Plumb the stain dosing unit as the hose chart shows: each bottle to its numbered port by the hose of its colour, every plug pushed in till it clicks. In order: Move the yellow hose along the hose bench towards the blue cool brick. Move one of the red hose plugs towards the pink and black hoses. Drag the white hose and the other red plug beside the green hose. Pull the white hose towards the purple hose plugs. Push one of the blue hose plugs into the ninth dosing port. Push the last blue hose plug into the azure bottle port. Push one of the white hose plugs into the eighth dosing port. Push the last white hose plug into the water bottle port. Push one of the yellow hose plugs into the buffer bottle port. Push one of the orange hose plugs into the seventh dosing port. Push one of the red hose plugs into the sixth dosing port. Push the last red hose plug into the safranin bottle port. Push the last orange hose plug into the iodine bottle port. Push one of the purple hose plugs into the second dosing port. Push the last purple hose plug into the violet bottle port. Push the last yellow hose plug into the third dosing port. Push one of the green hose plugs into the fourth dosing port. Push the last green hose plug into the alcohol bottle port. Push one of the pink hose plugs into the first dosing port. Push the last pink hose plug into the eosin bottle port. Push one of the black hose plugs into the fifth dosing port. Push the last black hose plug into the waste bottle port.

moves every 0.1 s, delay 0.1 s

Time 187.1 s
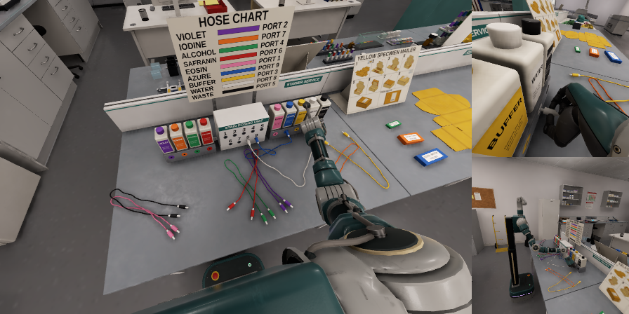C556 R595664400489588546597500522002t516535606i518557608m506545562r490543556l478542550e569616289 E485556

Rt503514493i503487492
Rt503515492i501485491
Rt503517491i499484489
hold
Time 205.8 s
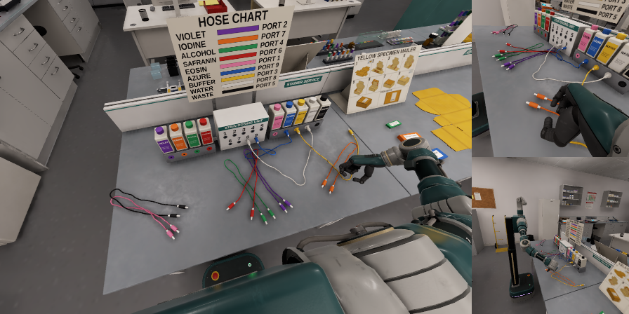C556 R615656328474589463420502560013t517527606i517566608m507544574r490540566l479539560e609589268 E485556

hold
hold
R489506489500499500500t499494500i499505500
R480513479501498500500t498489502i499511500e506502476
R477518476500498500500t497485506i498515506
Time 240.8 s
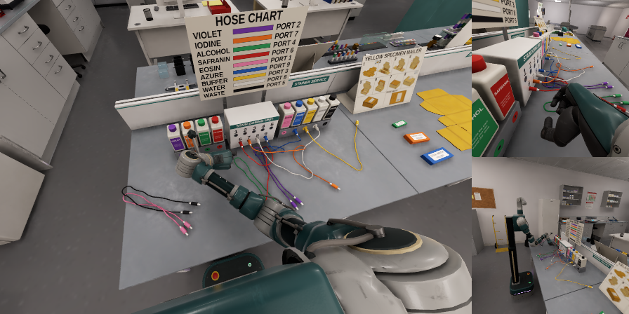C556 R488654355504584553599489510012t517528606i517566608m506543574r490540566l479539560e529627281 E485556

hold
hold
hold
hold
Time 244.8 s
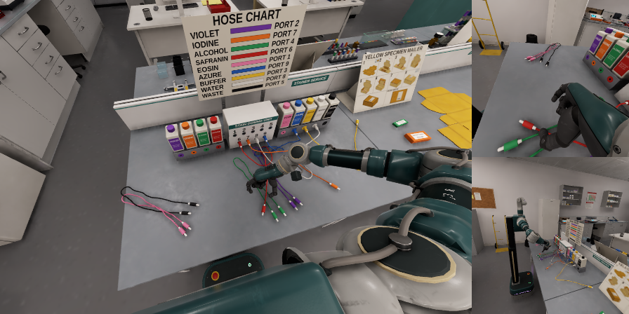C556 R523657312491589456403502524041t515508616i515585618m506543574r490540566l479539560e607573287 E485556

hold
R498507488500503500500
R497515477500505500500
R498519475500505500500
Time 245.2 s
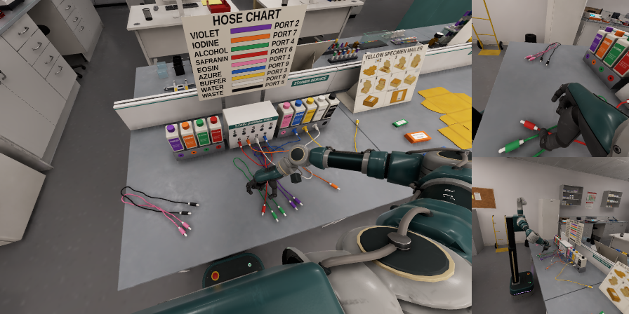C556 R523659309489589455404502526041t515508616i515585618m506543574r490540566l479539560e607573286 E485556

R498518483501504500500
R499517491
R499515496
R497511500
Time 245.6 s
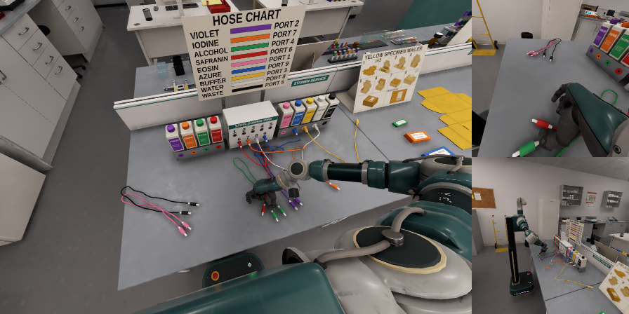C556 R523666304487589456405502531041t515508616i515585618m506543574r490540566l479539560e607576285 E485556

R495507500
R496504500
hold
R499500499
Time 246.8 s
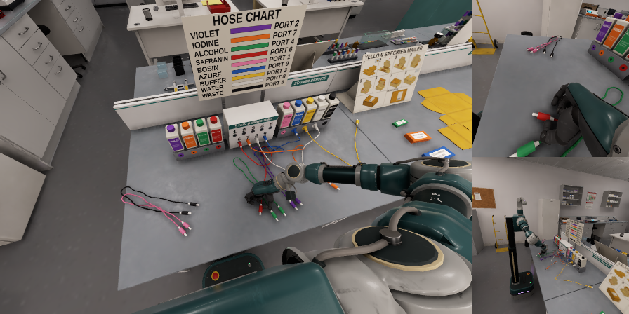C556 R522671304488589457405502531018t517524607i517569608m506543574r490540566l479539560e606579286 E485556

Rt500502498i501494497m500500499r500500499l500500499
Rt501512494i503483492m500500497r500500497l500500497
Rt502523489i505476486
Rt500498502i499505503m500500501r500500501l500500501
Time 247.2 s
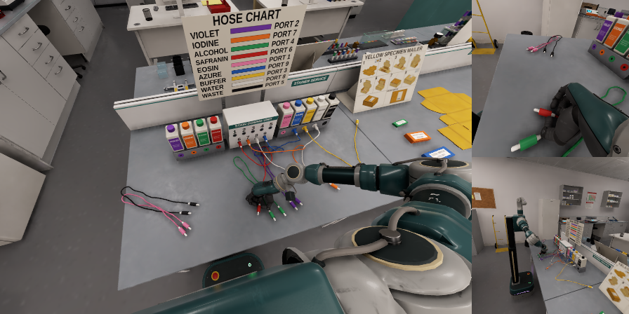C556 R521672304488589456405502531004t518532604i519558603m506543572r490540564l479539558e605580286 E485556

Rt500496502i498510506l500500502
Rt499492503i497516509
R499502498t499494502i498507503
R499504498i500501500
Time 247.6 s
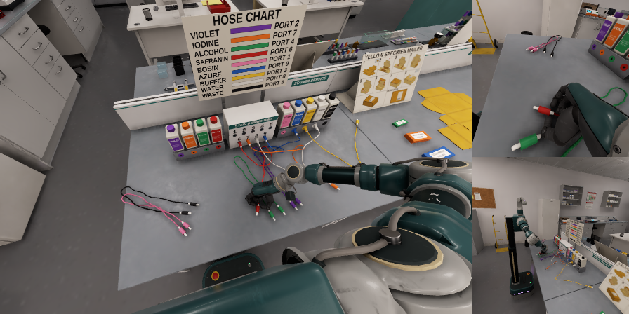C556 R522672304488589457405502531012t517528606i517568609m506543574r490540566l478539559e605580286 E485556

Ri500498499
hold
Rt500503499i501497499
Rt500508497i501493497m500500497r500500497l501500498
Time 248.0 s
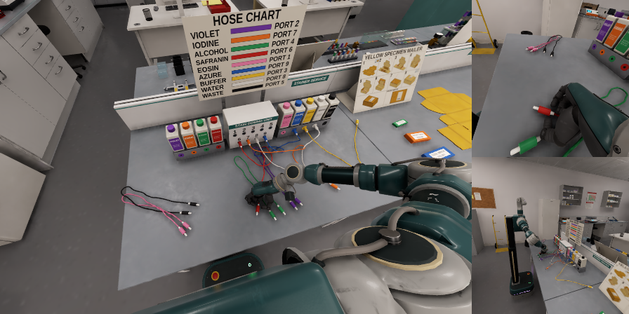C556 R521672304488589457405502531014t518526607i517566607m506543574r490540566l478539559e605580286 E485556

Rt501512496i502490496
Rt500510497i501493498m500500497r500500497l501500497
Rt499497502i499506503m500500502r500500502l500500502
Rt498493503i498509504r500500502l500500502
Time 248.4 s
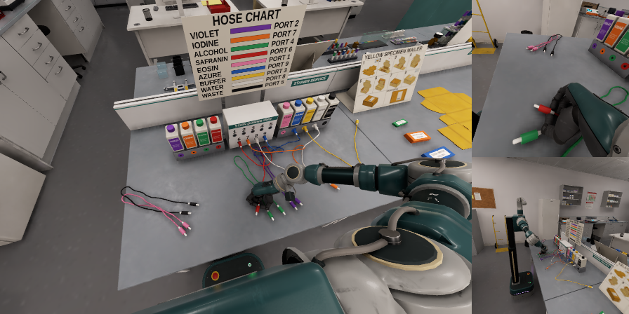C556 R522672304488589456405502531002t519534604i519559605m506543571r490540563l479539557e605580286 E485556

Rt498492503i498509503
Rt498494502m500500501r500500501l500500501
Rt498495501
Ri499503502
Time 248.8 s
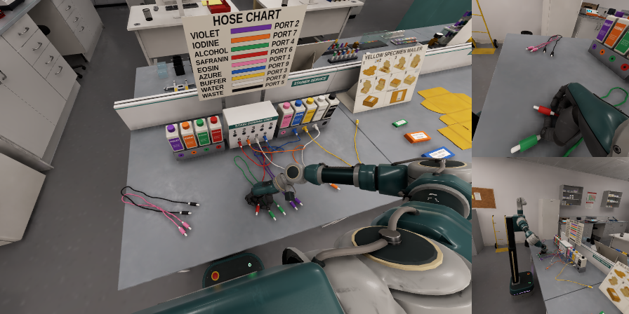C556 R521672304488589457405502531012t518527607i517566607m506543574r490540566l479539559e605580286 E485556

Rt498497501
Rt498498501
Rt498499501
Rt498498500i499504501
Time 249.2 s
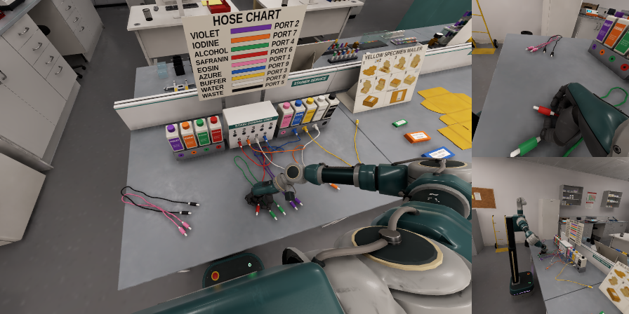C556 R521672304488589457405502531014t517526607i517567608m507543574r490540566l479539559e605580286 E485556

R500501498500498500500
R499500496500496500500
R498500494
R498501492t500502499i500497499
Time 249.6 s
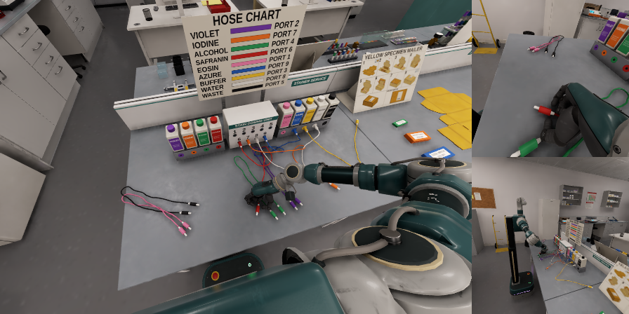C556 R521672303489589456404502528017t516525607i517569608m506543574r490540566l479539559e605580286 E485556

R499503493t501508497i501492497m500500497r500501498l500500498
R499504495t502513496i502487495r500500497
Rt502512496m500500497l501500497
R498503498t500497502i499506503m500500502r500500502l500500502
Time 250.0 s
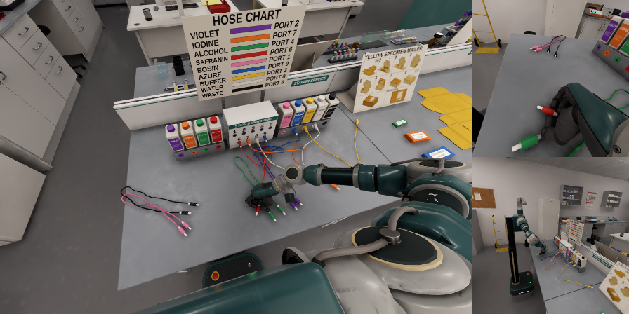C556 R521672302489589456404502527005t518531604i519560604m507543571r490540564l479539558e605580286 E485556

Rt499493503r500500502l500500502
Rt498491503i498510503
Rt498493503i499507503m500500502r500500501
Rt498494502i499506502
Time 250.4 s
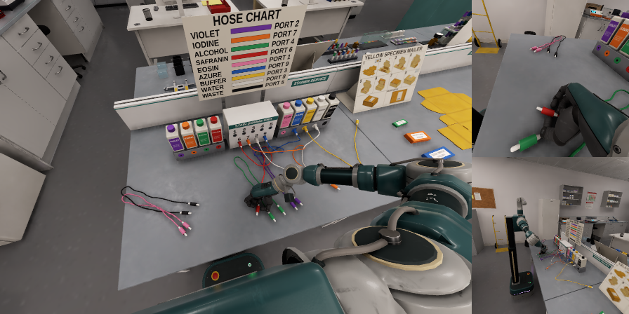C556 R521672302489589456404502527012t518527606i518566606m507543573r491540565l479539559e605580286 E485556

hold
Ri499504502
Rt497496501
hold
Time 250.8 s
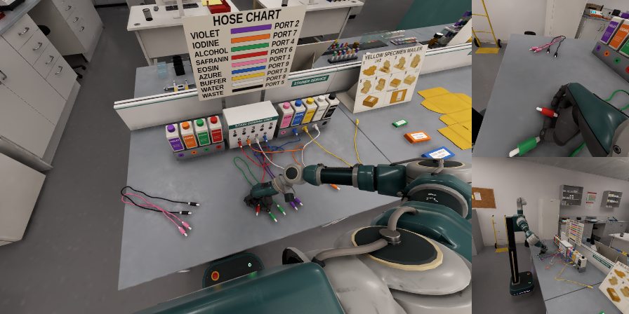C556 R521672302489589456404502527015t518525607i517568607m507543575r491540566l479539559e605580286 E485556

Rt497497501
hold
Rt497498501i499503502
Ri499503503
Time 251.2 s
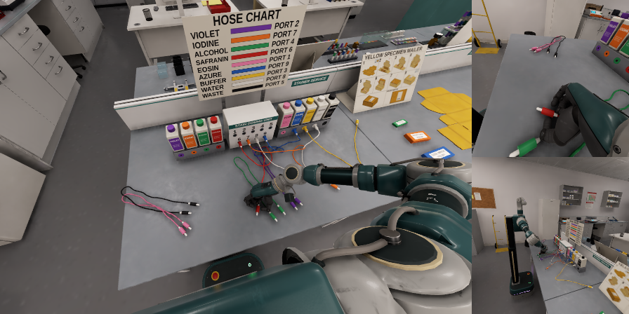C556 R521672302489589456404502527016t518525607i517568607m507543575r491540566l479539559e605580286 E485556

hold
Rt497499501
Ri499502502
Rt497500500
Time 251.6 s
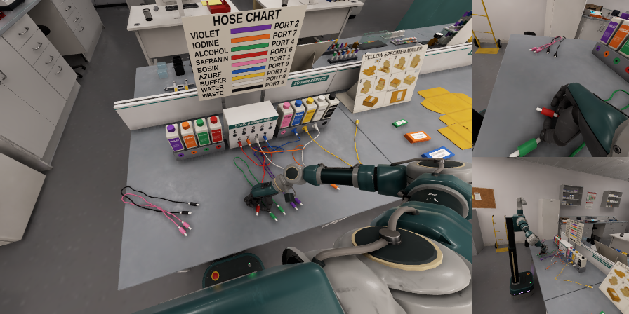C556 R521672302489589456404501528016t517525607i517568608m507543575r491540566l479539559e605580286 E485556

hold
Rt497500499
hold
Rt497501499
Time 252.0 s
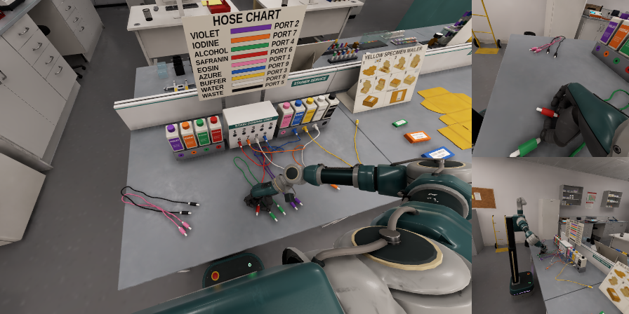C556 R521672302489589456404501528016t517525606i517568608m507543575r491540566l479539559e605580286 E485556

hold
hold
Ri499501502
hold
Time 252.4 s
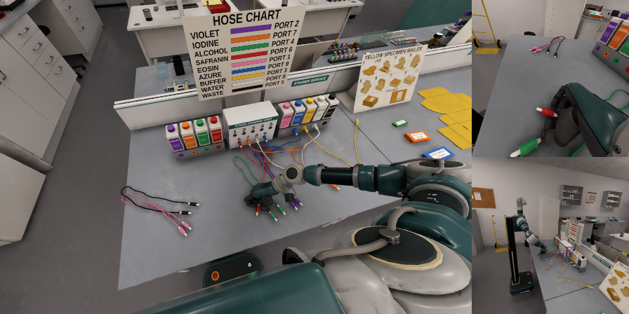C556 R521672302488589456404501528016t516525606i517568608m507543575r491540566l479539559e605580286 E485556

hold
Rt499500500
hold
hold
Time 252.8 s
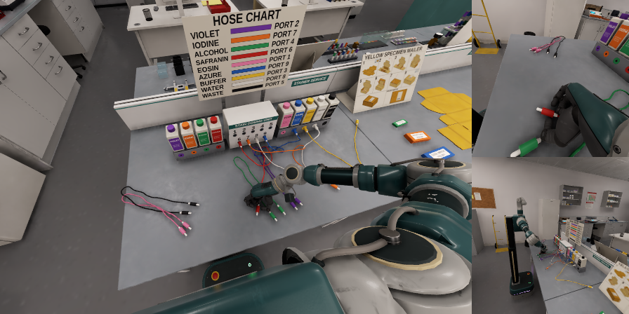C556 R521672302488589456404501528016t516525606i517568608m507543575r491540566l479539559e605580286 E485556

hold
Ri499501502
hold
Ri499500502
hold
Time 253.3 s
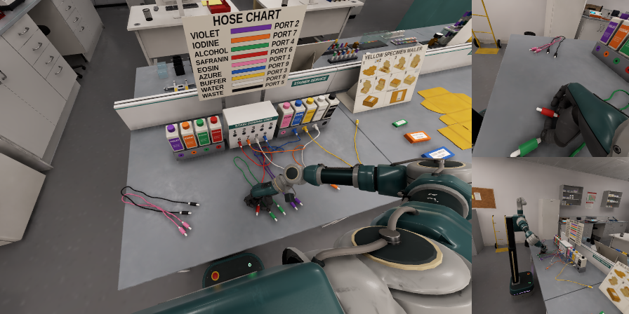C556 R521672302489589456404501528016t516525606i517568608m507543575r491540566l479539559e605580286 E485556

Rt500501500
hold
hold
hold
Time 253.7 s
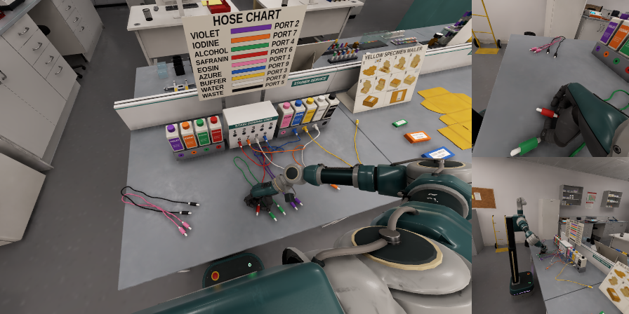C556 R521672302488589456404501528015t517525606i517568608m507543575r491540566l479539559e605580286 E485556

hold
hold
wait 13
Rt501500500i499501501
hold
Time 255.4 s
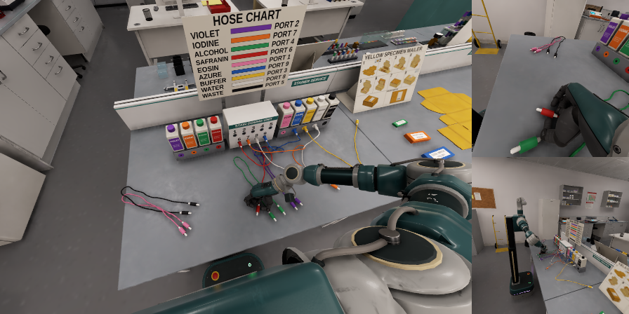C556 R521672302488589456404501528015t517526606i517568608m507543575r491540566l479539559e605580286 E485556

hold
hold
Rt499500500
hold
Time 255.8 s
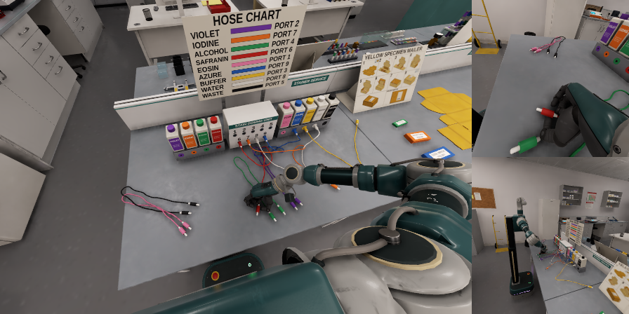C556 R521672302488589456404501527015t518526606i517568608m507543575r491540566l479539559e605580286 E485556

hold
hold
R501503498
R501499498
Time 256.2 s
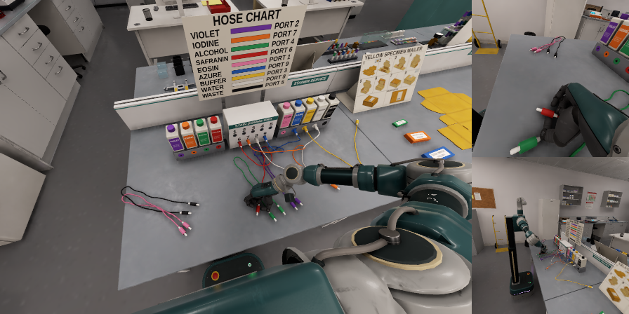C556 R521672302488589456404501527015t517526606i517568607m507543575r491540566l479539559e605580286 E485556

R501493498
R501485498i500500501
R499477498i500499499
R499473498
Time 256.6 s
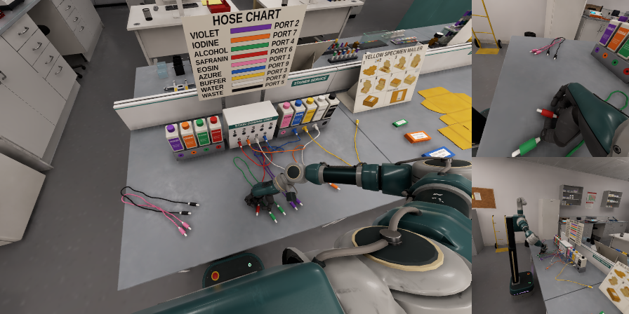C556 R521668302489589456404502527015t517526606i517568609m507543575r491540566l479539559e606579285 E485556

R499472498
R499481499
hold
hold
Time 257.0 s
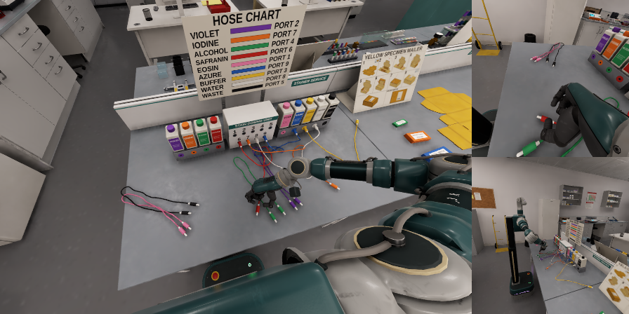C556 R521659301489589456404502527015t517526606i517568608m507543575r491540566l479539559e609573284 E485556

hold
hold
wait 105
R496502500500502500500t500497501i500503500
R493504501500504500500t499492501i499509500
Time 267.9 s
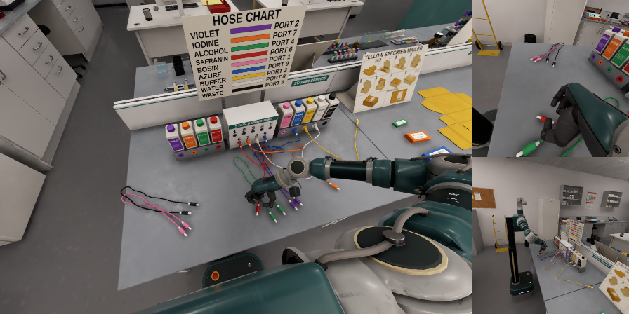C556 R521659302489589456404502527015t517526606i517568608m507543575r491540566l479539559e609573284 E485556

R491506501500505500500t498487505i498513504
R491506501500505500500t498487509i499512508e497502504
R493507501500505500500i499509508
R494507502500504500500
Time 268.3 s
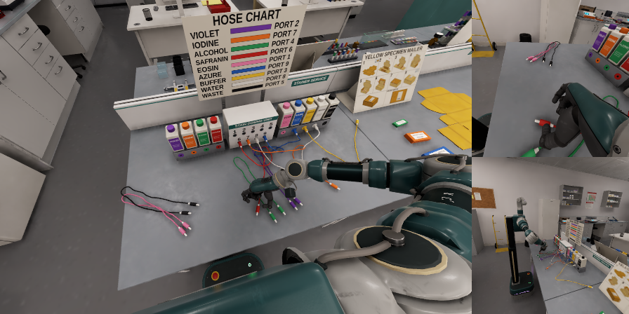C556 R518662302486589457406502533033t515513611i515581612m507543575r491540566l479539559e608575285 E485556

R495509500500503499500t499498502
R496509499500502499500t500499501
R497510499
R499510499
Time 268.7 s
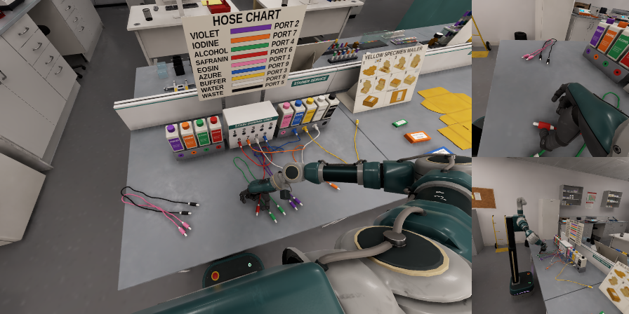C556 R516665303485589457407502537040t514509616i515585617m507543575r491540566l479539559e606577286 E485556

R498509500
R497508500
R494505501
R492502502
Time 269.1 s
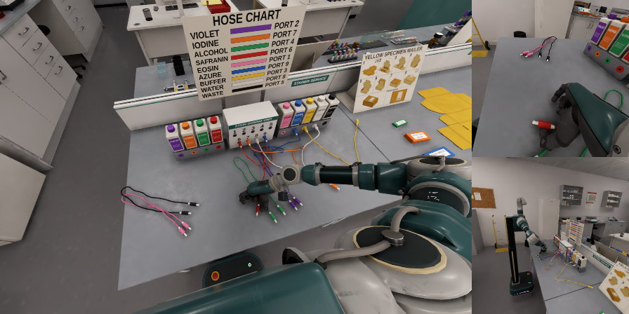C556 R516669303485589457407502538040t515509616i515585617m507543575r491540566l479539559e605579287 E485556

R490502502
R490501502
R493501501i499503501
Rt499502500
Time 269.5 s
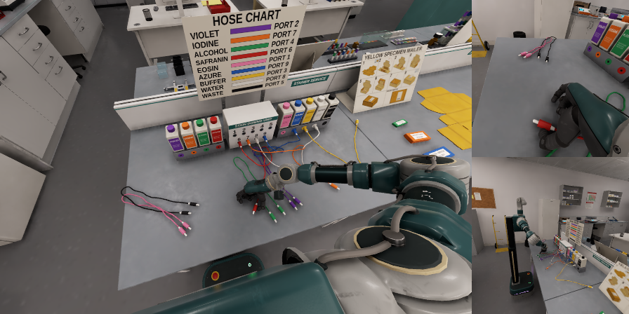C556 R512670305485589457407502538040t516508616i516583617m507543575r491540566l479539559e603581289 E485556

hold
Ri499504501
Ri499505501
Rt499503496i499500496
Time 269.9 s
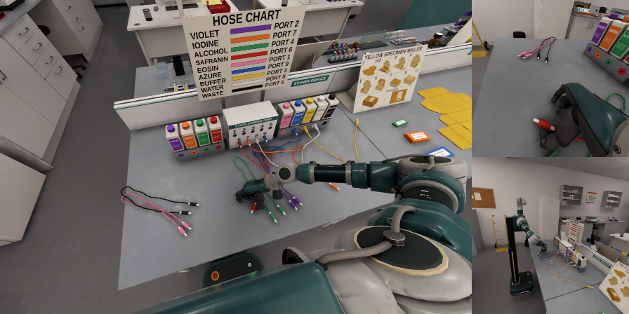C556 R512669305484589457407502538039t515509616i515583617m507543575r491540566l479539559e602581289 E485556

R499502498t501508490i501494491
R499503498t502511491i502489491
R499503497t502510494i502489495
R499504497t501510498i501491499
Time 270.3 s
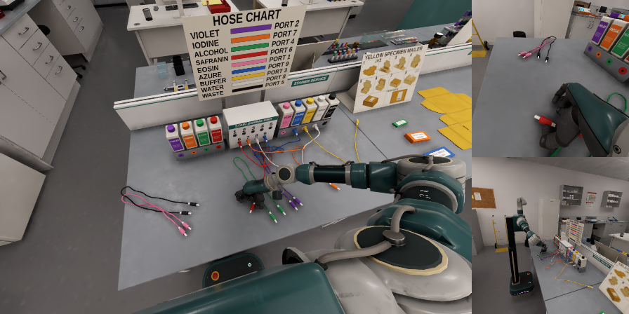C556 R512670305485589457407502538028t516517608i516577609m507543575r491540566l479539559e602582289 E485556

R499504498t501508500
R499503498t501504500i500498500
Rt500501499i501494498m500500498r500500499l500500499
Rt500507496i502487494m500500497r500500497l500500497
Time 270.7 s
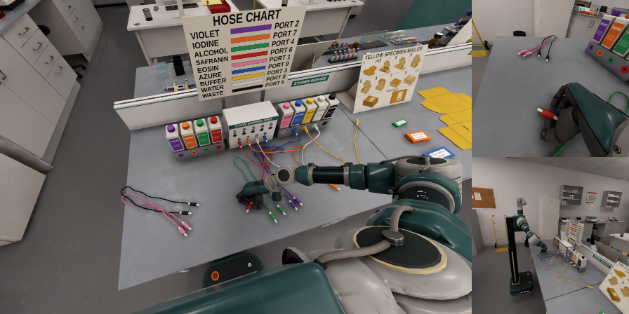C556 R512672304485589457407502538014t517527607i517568608m507543575r491540566l479539559e602583289 E485556

R499499499t501514494i503483492m500500497l501500497
Rt500500501i499504502m500500501r499500501l500500502
Rl500500502
R499500499t500495503i498510505r500500502
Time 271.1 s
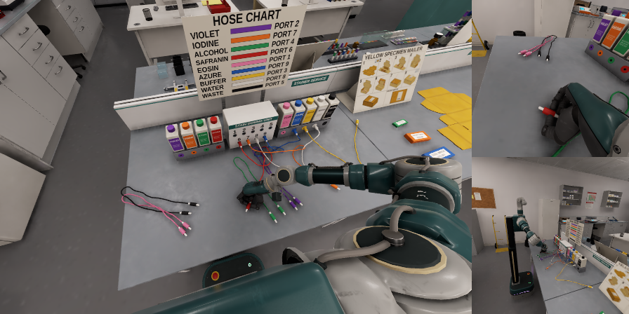C556 R512672304485589457407502538004t517532604i519558604m507543572r490540564l479539557e602583289 E485556

R499502499t500497501i499504501l500500501
R499504499t500499500i500501500
Ri500499500
Ri500500501
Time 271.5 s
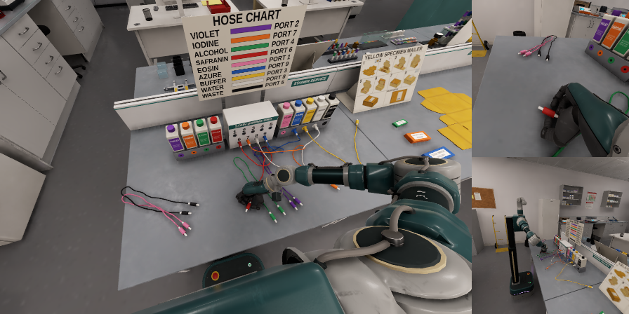C556 R512672305485589457407502538012t517527606i517566607m507543574r490540566l478539559e602583289 E485556

hold
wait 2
Rt500505500i500496501
hold
R500503498500500500500i500496501
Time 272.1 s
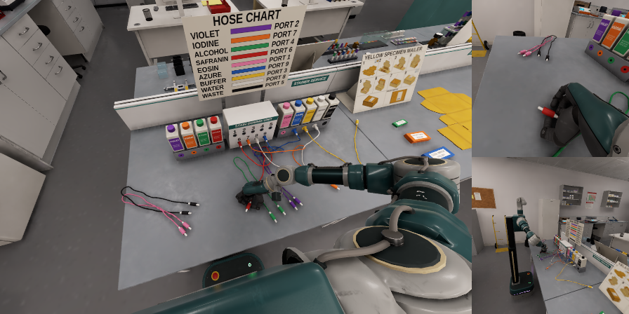C556 R511672305484589457407502538011t518528606i518565607m507543574r490540566l478539560e602583289 E485556

Ri500496501
Ri500496501
Rt499502501i500496501
Rt499501500i500500501
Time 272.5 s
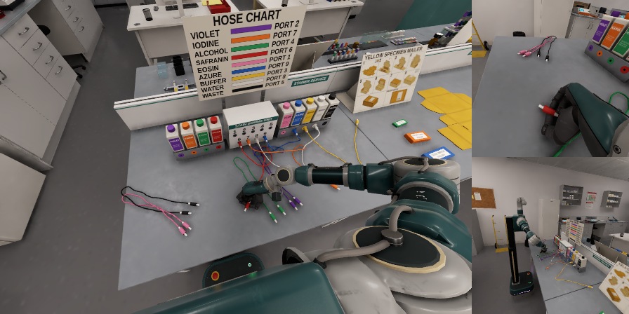C556 R511672305484589457407501538004t518532606i518560607m507543574r490540566l478539560e602583289 E485556

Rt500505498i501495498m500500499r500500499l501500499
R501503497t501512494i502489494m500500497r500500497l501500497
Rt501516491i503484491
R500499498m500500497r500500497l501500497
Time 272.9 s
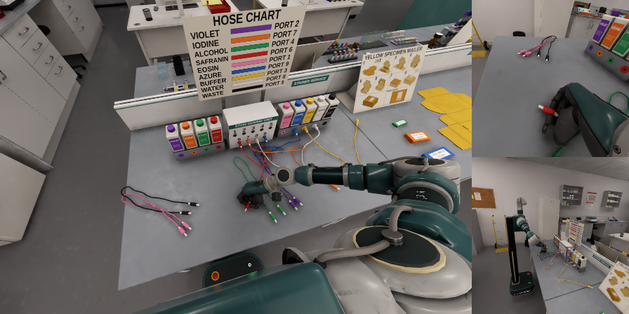C556 R512672305484589457407501538001t518534605i519558607m507543572r490540565l479539559e602583289 E485556

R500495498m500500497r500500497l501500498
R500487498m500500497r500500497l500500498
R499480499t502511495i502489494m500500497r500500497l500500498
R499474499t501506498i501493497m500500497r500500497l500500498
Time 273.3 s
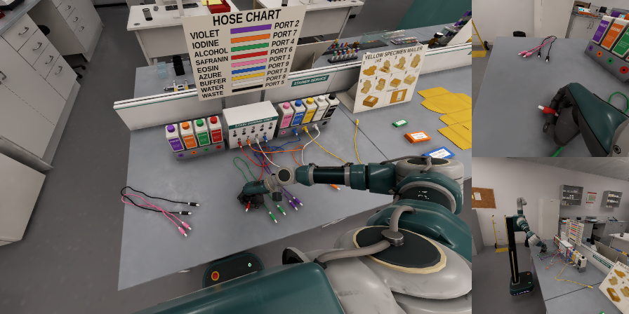C556 R512670304484589457407502538000t517535605i519558607m507543569r491540561l479539555e602582288 E485556

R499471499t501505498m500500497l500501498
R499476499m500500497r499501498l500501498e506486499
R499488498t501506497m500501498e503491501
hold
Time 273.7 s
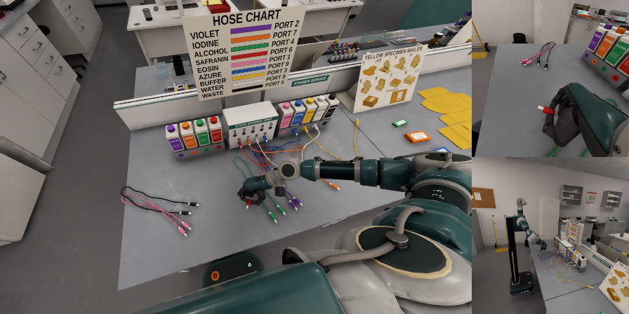C556 R512660305484589458407502538001t518535606i518558607m507543565r490540558l479540553e605576288 E485556

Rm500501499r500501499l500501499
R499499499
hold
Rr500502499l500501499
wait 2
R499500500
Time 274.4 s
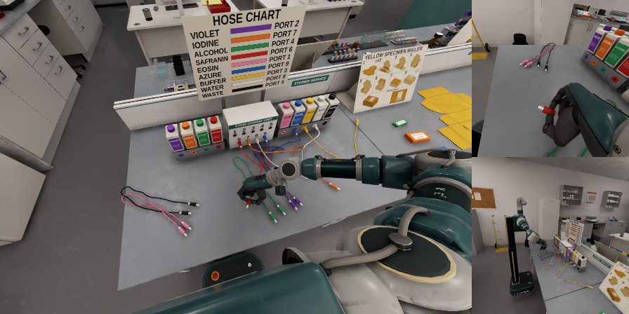C556 R512659304484589457407502538002t518535606i518558607m507545563r490543556l478542551e606575288 E485556

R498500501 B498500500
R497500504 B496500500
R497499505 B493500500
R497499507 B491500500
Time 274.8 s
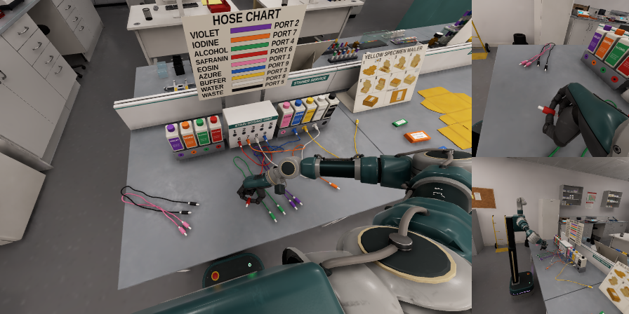C556 R511659306484589457407502538002t518535606i518558607m507545563r490543556l478542551e605576289 E485556

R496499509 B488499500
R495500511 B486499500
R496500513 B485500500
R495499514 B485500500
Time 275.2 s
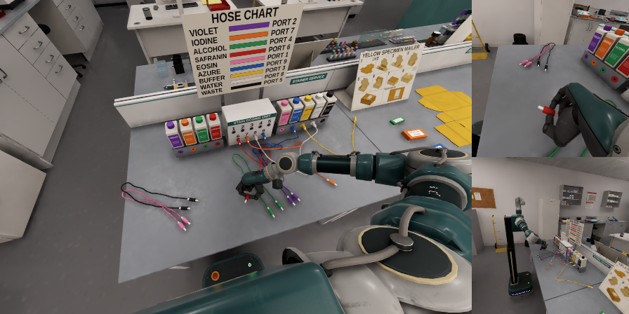C556 R510659310484589457407502538002t518535606i518558607m507545563r490543556l478542551e603577291 E485556

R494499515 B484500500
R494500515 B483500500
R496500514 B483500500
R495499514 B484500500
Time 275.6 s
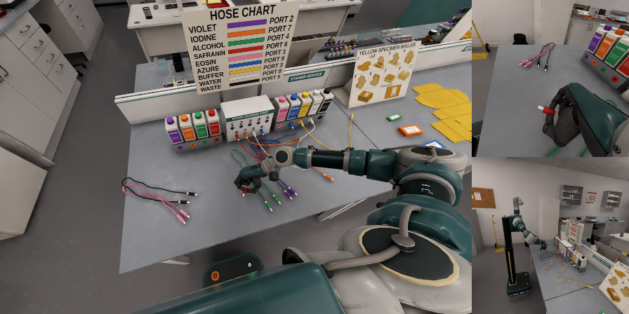C556 R508659316484589457407502538002t518535606i518558607m507545563r490543556l478542551e601579294 E485556

R495499513 B485500500
R495500513 B486500499
R496500512 B487500500
R496499510 B488500500
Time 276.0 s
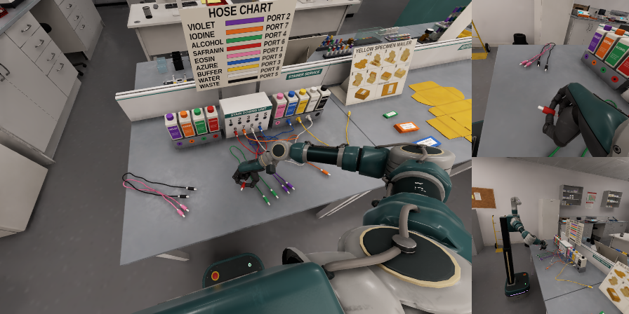C556 R507659322484589457407502538002t518535606i518558607m507545563r490543556l478542551e598580296 E485556

R497499508 B490500500
R497500505 B493499500
R498500503 B496499500
B498500500
